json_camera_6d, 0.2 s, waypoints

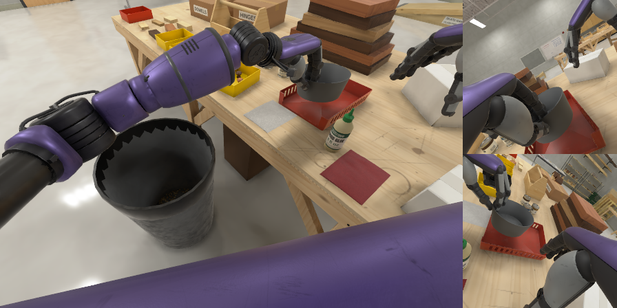R 598 -203 638, -1 65 76, -20 -75 64, 168, tips 26 -19 216, 37 182 218, 7 183 219, -22 184 213, -49 181 180. L 287 -269 765, 44 41 80, -64 76 -4, 0, tips 26 -70 217, 42 -93 219, 10 -94 219, -18 -75 98, -39 -73 89. Camera 567, 0 -65 -76
{"right": {"position": [0.598, -0.203, 0.638], "rotation": [-0.980, 0.148, -0.134, -0.200, -0.746, 0.636], "gripper": 0.168, "thumb": [0.026, -0.019, 0.216], "index": [0.037, 0.182, 0.218], "middle": [0.007, 0.183, 0.219], "ring": [-0.022, 0.184, 0.213], "little": [-0.049, 0.181, 0.180]}, "left": {"position": [0.287, -0.269, 0.765], "rotation": [0.628, 0.495, -0.600, -0.644, 0.764, -0.043], "gripper": 0.000, "thumb": [0.026, -0.070, 0.217], "index": [0.042, -0.093, 0.219], "middle": [0.010, -0.094, 0.219], "ring": [-0.018, -0.075, 0.098], "little": [-0.039, -0.073, 0.089]}}

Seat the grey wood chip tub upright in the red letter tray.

{"right": {"position": [0.598, -0.203, 0.638], "rotation": [-0.979, 0.149, -0.136, -0.202, -0.745, 0.636], "gripper": 0.168, "thumb": [0.026, -0.018, 0.216], "index": [0.037, 0.182, 0.218], "middle": [0.007, 0.183, 0.219], "ring": [-0.022, 0.184, 0.213], "little": [-0.049, 0.181, 0.180]}, "left": {"position": [0.327, -0.285, 0.792], "rotation": [0.637, 0.501, -0.586, -0.630, 0.776, -0.021], "gripper": 0.000, "thumb": [0.029, -0.097, 0.206], "index": [0.038, -0.078, 0.212], "middle": [0.010, -0.085, 0.215], "ring": [-0.017, -0.075, 0.098], "little": [-0.037, -0.072, 0.090]}}
